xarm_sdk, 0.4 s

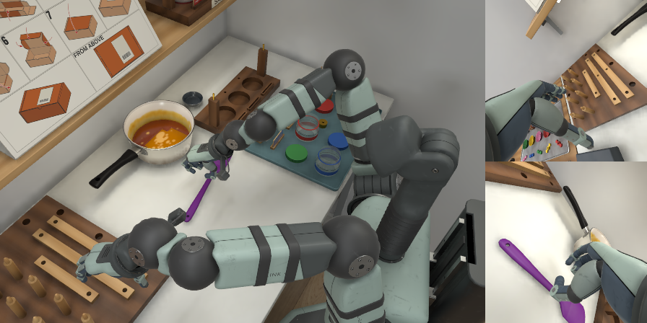R 509 -162 66, -1 0 -100, 100 -9 -1, 15, tips 14 20 90, 14 59 91, 5 37 63, -9 34 56. L 512 231 250, 0 0 -100, -100 0 0, 81, tips 13 10 103, 18 -89 104, 3 -89 105, -11 -90 102. Base. Camera 225 520 971, 16 -64 -76, -96 -28 3
right.set_servo_cartesian([508.5, -161.6, 66.1, -179.6, 0.3, 85.1])
right.set_gripper_position(158)
right.move_thumb(14.3, 20.0, 90.4)
right.move_index(14.3, 58.5, 91.1)
right.move_middle(5.4, 36.7, 62.6)
right.move_ring(-8.7, 33.8, 55.8)
left.set_servo_cartesian([512.4, 230.9, 250.3, 179.9, 0.1, -90.0])
left.set_gripper_position(850)
left.move_thumb(12.6, 10.3, 103.3)
left.move_index(17.7, -89.0, 104.3)
left.move_middle(3.4, -89.5, 105.3)
left.move_ring(-10.5, -90.1, 102.1)
base.move(0.0, 0.0, 0.0)

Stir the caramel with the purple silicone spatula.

right.set_servo_cartesian([505.2, -167.0, 26.6, -179.5, 0.3, 85.1])
right.set_gripper_position(162)
right.move_thumb(14.5, 19.9, 90.4)
right.move_index(14.2, 59.4, 91.4)
right.move_middle(5.4, 36.8, 63.0)
right.move_ring(-8.7, 33.9, 56.0)
left.set_servo_cartesian([512.4, 231.2, 250.3, 179.9, 0.1, -90.0])
base.move(0.0, -0.1, 0.0)
